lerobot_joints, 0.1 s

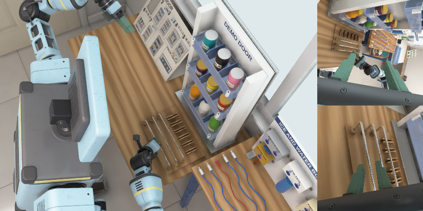R joints 76 24 -97 113 18 -47 -9, 393 79 94, 39 64 -67, 74 22 64, 24. L joints 106 107 -53 117 136 -73 44, 342 411 513, 53 -60 -60, 18 -61 77, 59. Torso joints 461. Base. Camera 253 -499 1712, 11 42 -90, 98 -18 4
{"right_j1.pos": 76.2, "right_j2.pos": 23.6, "right_j3.pos": -97.4, "right_j4.pos": 113.0, "right_j5.pos": 18.3, "right_j6.pos": -47.4, "right_j7.pos": -8.7, "right_grip.pos": 22, "left_j1.pos": 105.9, "left_j2.pos": 107.2, "left_j3.pos": -52.8, "left_j4.pos": 117.3, "left_j5.pos": 135.5, "left_j6.pos": -73.1, "left_j7.pos": 43.9, "left_grip.pos": 54, "t1.pos": 461.1, "forward.pos": 0.0, "left.pos": 0.0, "turn_left.pos": 0.0}

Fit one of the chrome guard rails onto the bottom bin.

{"right_j1.pos": 75.2, "right_j2.pos": 21.2, "right_j3.pos": -97.5, "right_j4.pos": 108.7, "right_j5.pos": 17.8, "right_j6.pos": -45.6, "right_j7.pos": -9.2, "right_grip.pos": 22, "left_j1.pos": 105.9, "left_j2.pos": 107.2, "left_j3.pos": -52.8, "left_j4.pos": 117.3, "left_j5.pos": 135.6, "left_j6.pos": -73.1, "left_j7.pos": 43.9, "left_grip.pos": 54, "t1.pos": 461.1, "forward.pos": -0.1, "left.pos": 0.1, "turn_left.pos": 0.0}
